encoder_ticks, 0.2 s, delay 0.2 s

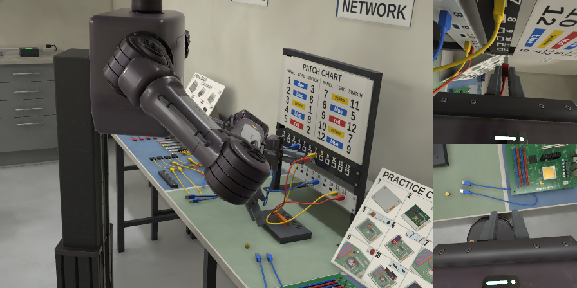R joints 56 37 -89 127 -72 -55 142, 342 -41 225, 38 18 -91, 42 -91 0, 23. L joints -25 36 12 88 -23 37 115, 493 369 248, 89 -45 1, -1 0 100, 11. Torso joints 923. Base. Camera 277 -1217 805, -4 95 -31, 100 5 4
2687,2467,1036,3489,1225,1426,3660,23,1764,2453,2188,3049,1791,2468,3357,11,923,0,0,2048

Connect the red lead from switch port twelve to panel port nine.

2686,2468,1035,3491,1225,1424,3662,23,1873,2470,2136,2949,1775,2473,3350,0,923,0,0,2048
